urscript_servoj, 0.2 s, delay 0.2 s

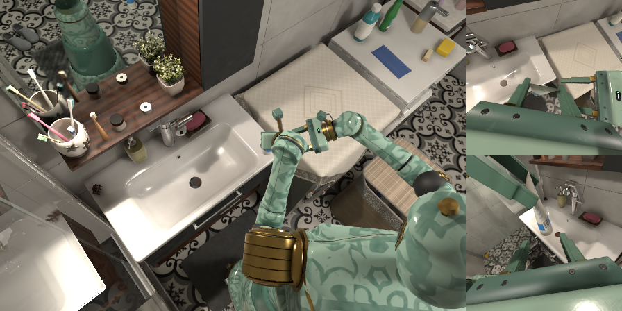R joints 58 6 -71 63 -89 65 -86, 439 109 1206, -19 84 -51, 98 21 -1, 60. L joints 14 -7 -7 132 113 141 -48, 423 176 1275, 61 7 -79, 13 -99 1, 54. Torso joints 618. Camera -90 317 2157, 43 -2 -90, 10 -99 7
servoj([1.0087, 0.1118, -1.2437, 1.0935, -1.5592, 1.1395, -1.5056]) # right
rq_move(116) # right
servoj([0.2456, -0.1170, -0.1301, 2.3109, 1.9654, 2.4572, -0.8302]) # left
rq_move(130) # left
set_torso([0.618])

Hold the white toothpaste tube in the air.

servoj([1.0096, 0.1113, -1.2433, 1.0906, -1.5586, 1.1411, -1.5079]) # right
servoj([0.2276, -0.1209, -0.1741, 2.2952, 2.0303, 2.4002, -0.7821]) # left
rq_move(147) # left
